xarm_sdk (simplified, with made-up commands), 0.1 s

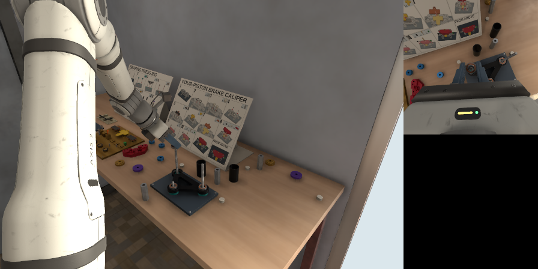R 555 318 151, 57 -20 -80, -34 -94 0, 25. Base. Camera 46 -217 571, 68 56 -47, 63 -78 -1
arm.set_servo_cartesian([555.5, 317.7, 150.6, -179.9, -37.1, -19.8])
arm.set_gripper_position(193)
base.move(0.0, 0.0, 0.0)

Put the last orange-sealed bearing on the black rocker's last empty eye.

arm.set_servo_cartesian([555.6, 317.8, 140.4, -179.9, -37.1, -19.8])
arm.set_gripper_position(0)
base.move(0.1, 0.0, 0.0)
